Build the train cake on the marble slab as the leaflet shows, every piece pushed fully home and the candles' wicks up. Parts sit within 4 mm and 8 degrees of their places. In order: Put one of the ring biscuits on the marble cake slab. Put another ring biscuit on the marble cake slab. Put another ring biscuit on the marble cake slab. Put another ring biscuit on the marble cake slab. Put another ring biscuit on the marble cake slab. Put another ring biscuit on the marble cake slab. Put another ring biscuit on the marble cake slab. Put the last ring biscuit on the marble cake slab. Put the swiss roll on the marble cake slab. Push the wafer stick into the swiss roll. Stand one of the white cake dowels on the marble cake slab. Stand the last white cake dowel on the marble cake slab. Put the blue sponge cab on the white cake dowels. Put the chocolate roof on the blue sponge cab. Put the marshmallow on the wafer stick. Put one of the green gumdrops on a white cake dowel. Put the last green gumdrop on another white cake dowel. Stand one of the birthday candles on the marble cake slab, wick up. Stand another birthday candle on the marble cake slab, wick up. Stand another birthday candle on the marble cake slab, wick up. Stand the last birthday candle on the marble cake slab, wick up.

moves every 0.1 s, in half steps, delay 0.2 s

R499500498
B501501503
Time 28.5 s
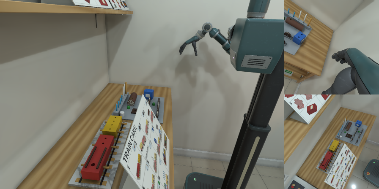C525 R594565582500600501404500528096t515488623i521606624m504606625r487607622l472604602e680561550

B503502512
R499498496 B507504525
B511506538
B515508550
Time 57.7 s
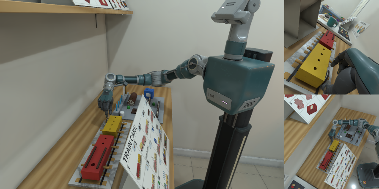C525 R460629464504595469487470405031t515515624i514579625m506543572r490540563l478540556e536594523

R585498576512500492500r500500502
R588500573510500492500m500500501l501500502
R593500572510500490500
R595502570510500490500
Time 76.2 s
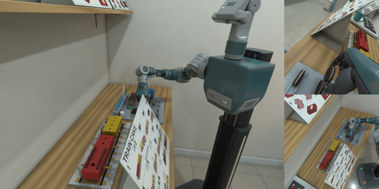C525 R508625475515599495487497401026t515519624i515574625m506545563r490542556l478542551e572594537

R421490415e390444496
R425492422495502503500e399438492
R437494435495502503500
R446496447
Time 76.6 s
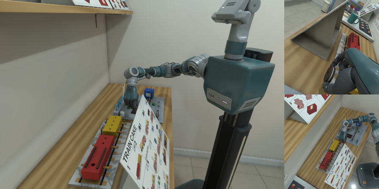C525 R492623459515599492487494401026t515519624i515574625m506545563r490542556l478542551e549583536

R446496447495500503500e445540455
R439496435495500503500e443578432
R433498424494500501500
R426496420496500501500
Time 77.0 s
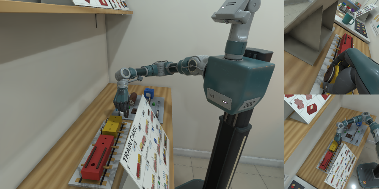C525 R480622448514598489487491401026t515519624i515574625m506545563r490542556l478542551e536587528

R424498418496500501500
R422500417495500503500
R422504419
R422508419497500503500
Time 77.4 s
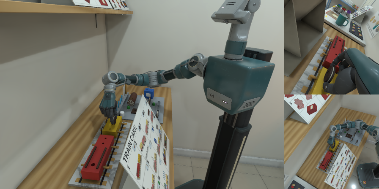C525 R464622431515598486487488402026t515519624i515574625m506545563r490542556l478542551e521597508

R425512422495500503500
R434520430
R445528443
R460540458497500503500
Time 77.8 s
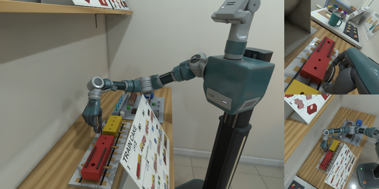C525 R449625415514598484488485402026t515519624i515574625m506545563r490542556l478542551e510598487

R473550474
R487558487498502502500
R495554495498502502500
R500534498
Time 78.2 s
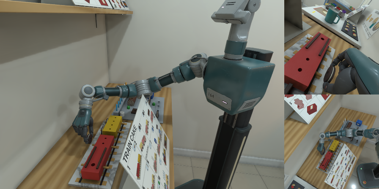C525 R442635408514597482488484402026t515519624i515574625m506545563r490542556l478542551e508598477

R502512498
hold
hold
hold
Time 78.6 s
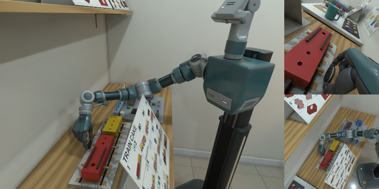C525 R442639408513597481488483402026t515519624i515574625m506545563r490542556l478542551e508600476

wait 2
R504496501
R506496501
hold
Rt502512498r500501499
hold
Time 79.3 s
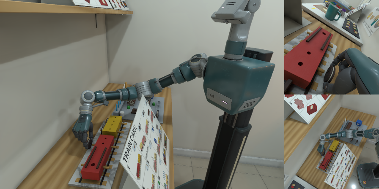C525 R442639408513597481488483402026t515519624i515574625m506545563r490542556l478542551e509600477

hold
R509500498500500498500
R515500497499500496500
R519502496
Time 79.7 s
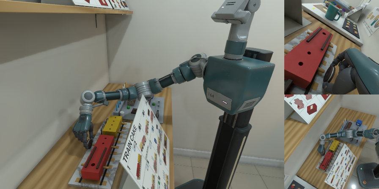C525 R442639408514597481488483402026t516519624i515574625m506545563r490543556l478542551e509600477

R519500498
R521498498
R523498499
R525498497
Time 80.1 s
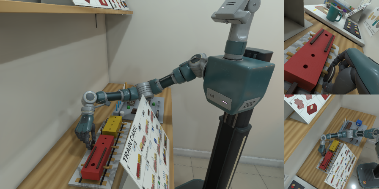C525 R446639408515597481487483402026t516519624i515574625m506545563r490543556l478542551e510602479

R526500495
hold
hold
hold
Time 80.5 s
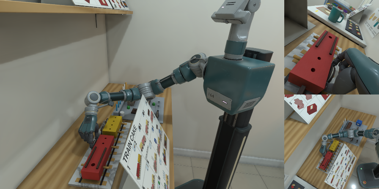C525 R450639407515597481487483402026t516519624i515574625m506545563r490543556l478542551e512604481

hold
R504498499
Rt500507499i501493499
Rt500501500i500499500
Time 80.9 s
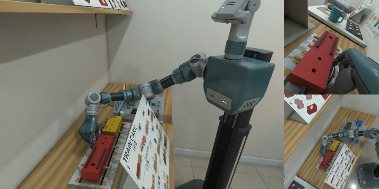C525 R450639407515597481487483402026t516519624i515574625m506545563r490543556l478542551e512604481

Rt500499500i500501500
Rt500498500i500501500
Rt500498500i500502500
Rt501497500i500502500
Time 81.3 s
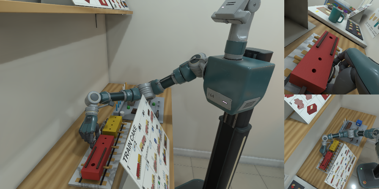C525 R450639407515597481487483402029t515517624i515576625m506545563r490543556l478542551e512604481

Ri500502500
hold
hold
hold
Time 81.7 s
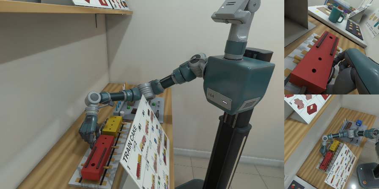C525 R450639407515597481487483402032t515515624i515578625m506545563r490543556l478542551e512604481

hold
hold
hold
hold
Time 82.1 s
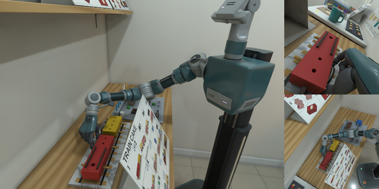C525 R450639407515597481487483402032t515515624i515578625m506545563r490543556l478542551e512604481

R496478501t501499500
R491456504
R497444512502500500500m500500501r500500501l500500501
R515450524t499500500m500499505r500498504
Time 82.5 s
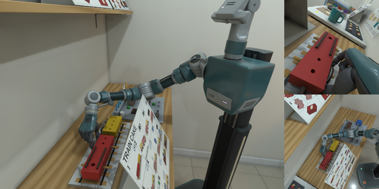C525 R448636408515597481487483402033t516514624i515578625m506545563r490543556l478542551e511602481

R537456545504500501500m500498507r500499503l501498505e513490560
R554462563504500501500m500498508r500498506l500499503
R567472576506500501500m500500506r500499505l501497504
R576482581506500501500r500500504l501498503
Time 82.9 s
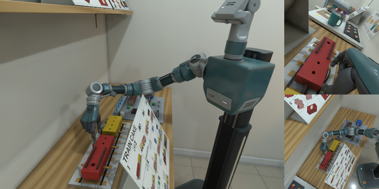C525 R454626416514598483487485402032t515514624i515578625m506543570r490541560l478540555e514600492

R582494582506500501500m500501502r500500502
R582500582504502501500r500500502
R583506580504502499500r500500502l500501501
R582508576504500499500m500500501
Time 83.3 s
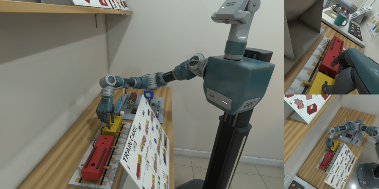C525 R469625433512598487487488402032t515514624i515578625m506544574r490540564l479538558e526597513

R574510566504500499500r500500501l500501501e563436584
R564508555504500501500l500500501e552424571
R559508548504500501500e549440554
R560508544504498501500e561484538
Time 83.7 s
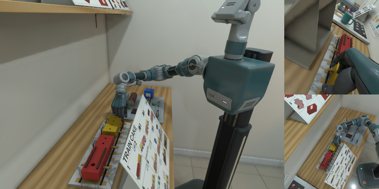C525 R484626447512599489486491401032t515514624i515578625m506544574r490540566l479539559e539585530

R561508546504498499500e573532520
R565510549504500499500e588562509
R573512557504500499500e603564507
R586514566506500501500
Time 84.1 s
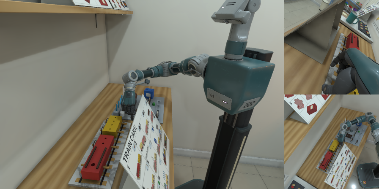C525 R496628457511599492487493401032t515514624i515578625m506544574r490540566l479539559e553588536

R593514572508500500500
R593514570508502500500
R592512566506500499500
R590512563506500499500
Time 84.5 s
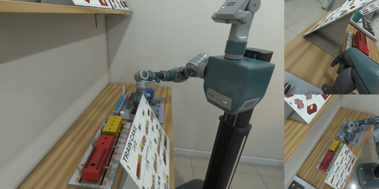C525 R513630471510599495486497401032t515514624i515578625m506544574r490540566l479539559e578596536

R577510552e603522470
R559510540504500499500e577524468
R533506520e540518478
hold
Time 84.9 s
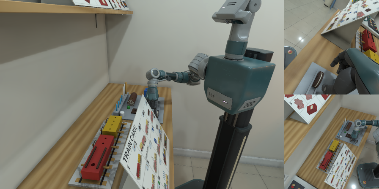C525 R529632482509600498485500401032t515514624i515578625m506544574r490540566l479539559e599600531

hold
hold
hold
hold
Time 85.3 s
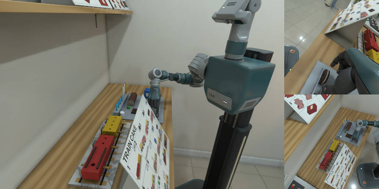C525 R530633483510599499486500401032t515514624i515578625m506544574r490540566l479539559e601600530

hold
R499502496
hold
hold
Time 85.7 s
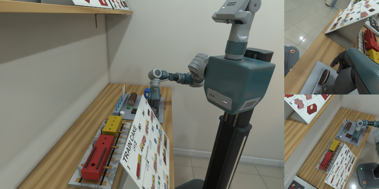C525 R530633483510599499486500401032t515514624i515578625m506544574r490540566l479539559e601600530

hold
hold
hold
hold
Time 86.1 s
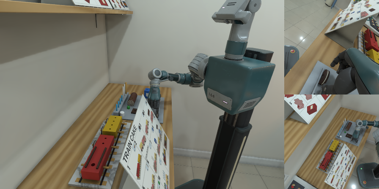C525 R530633483510599499486500401032t515514624i515578625m506544574r490540566l479539559e601601530

hold
hold
hold
hold
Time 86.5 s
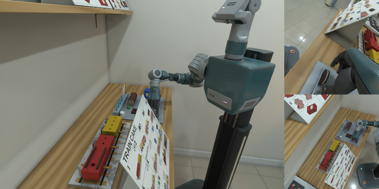C525 R530633483510599499486500401032t515514624i515578625m506544574r490540566l479539559e601601530

hold
hold
hold
hold
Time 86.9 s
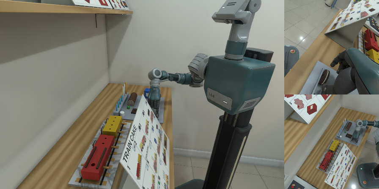C525 R530633483510599499486500401032t515514624i515578625m506544574r490540566l479539559e601601530

hold
hold
hold
R500518498
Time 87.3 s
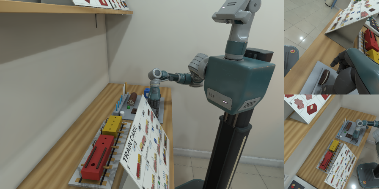C525 R530633483510599499486500401032t515514624i515578625m506544574r490540566l479539559e601601530

R500536498
R500544498
R500538498
R500524498
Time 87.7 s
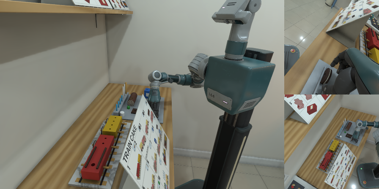C525 R530639483510599499486500401032t515514624i515578625m506544574r490540566l479539559e602602529

hold
hold
Rt500503500i500497500
Rt500505500i500495500
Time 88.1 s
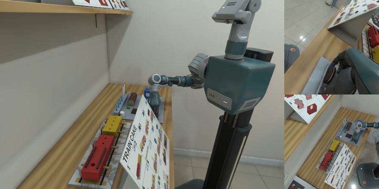C525 R530642483510599499486500401032t515514624i515578625m506544574r490540566l479539559e602602529

Rt500505500i500495500
Rt500504500i500495500
Rm500500499
Rt500507499i501492498m500500497r500500498l500501498
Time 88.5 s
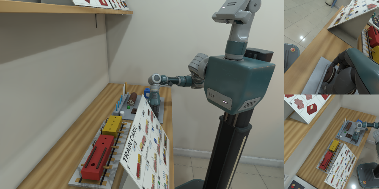C525 R530642483510599499486500401027t515517624i515575626m506544574r490540566l479539559e603602529

Rt501511498i502488497r500500497l501500497
Ri501489498m500500497l501501497
Rt500513498i501489498m500500497r500500497l501501497
Rm500500497r500500497
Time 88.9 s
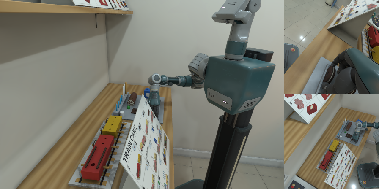C525 R530642483510599499486500401026t515518624i515573625m507544571r490540563l479539557e603602529

Rm500500497r500500497l500500498
Rt501512498m500500497r500500497l500500498
hold
R500492498m500500497r500501497l500501498
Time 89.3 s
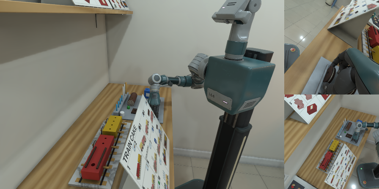C525 R530642483510599499486500401026t515518624i515573625m507544567r490540560l479540554e603602529

R501474496
R493460492
R481458483498498500500m500501498r499501499l500501499
R464464469496498501500
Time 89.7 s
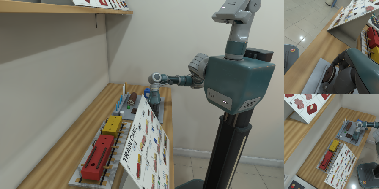C525 R530637483510599499486500401026t515518624i515573625m507544564r491541557l479541552e601602530

R445472453496500501500
R429476441494500501500r500501499
R421478433494500501500
R417480430493500503500
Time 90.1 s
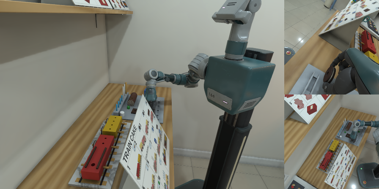C525 R519631474510599496487497401026t515518624i515573625m507545563r490542557l478542551e587602532

R418480428493500503500
R420480427491500502500
R420480427491500502500
R420482425491500502500
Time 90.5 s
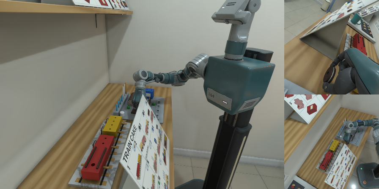C525 R503627460509599491487493401026t515518624i515573625m507545563r490543556l478542551e563599533

R420482425491502502500
R423482423491502502500
R423480423491500504500
R426480420491500504500
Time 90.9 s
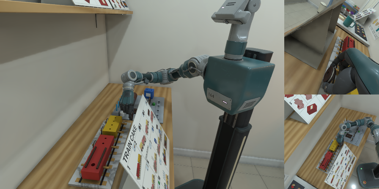C525 R486623445509599486487488402026t515518624i515573625m507545563r490543556l478542551e543596527

R426482418491500502500
R428482418491500502500
R428482416491500502500
R431484415491500502500
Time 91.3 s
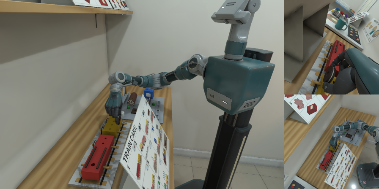C525 R470620429508598481487482402026t515518624i515573625m507545563r490543556l478542551e527601511

R433488413491500502500
R436492412491500502500
R438498410493500505500
R442506411493500505500
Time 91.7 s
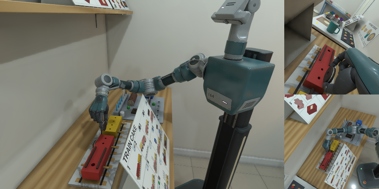C525 R456618412508597475487476404026t515518624i515573625m507545563r490543556l478542551e515602492

R450516413493500503500
R457528419493500503500
R466540425493500503500
R474554433493500503500
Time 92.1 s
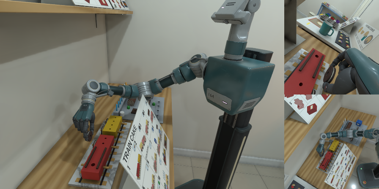C525 R445621394507595471488472405026t515518624i515573625m507545563r490543556l478542551e508600474

R479568438493500503500
R485574447493500503500
R490564461
R495546474496500501500
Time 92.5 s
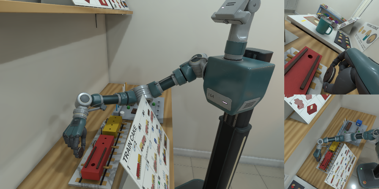C525 R439633382507594467489468406026t515518624i515573625m507545563r490543556l478542551e507600460

R499522487
hold
Rt502512498
R504498501
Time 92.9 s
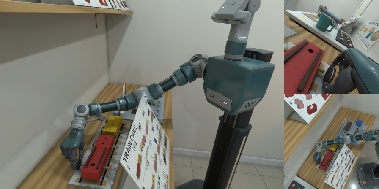C525 R438640378507593465489466407026t515518624i515573625m507545563r490543556l478542551e507600455

hold
hold
hold
hold
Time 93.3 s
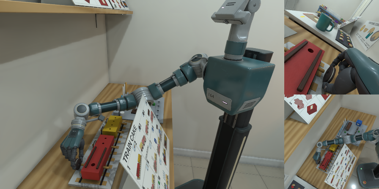C525 R438640379507593465489466407026t516518624i515573625m507545563r490543556l478542551e507600455

R506498501
R506496501
R506496501
hold
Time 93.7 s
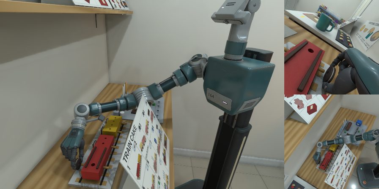C525 R439639379507593465489466407026t516518624i515573625m507545563r490543556l478542551e508601455

hold
hold
hold
hold
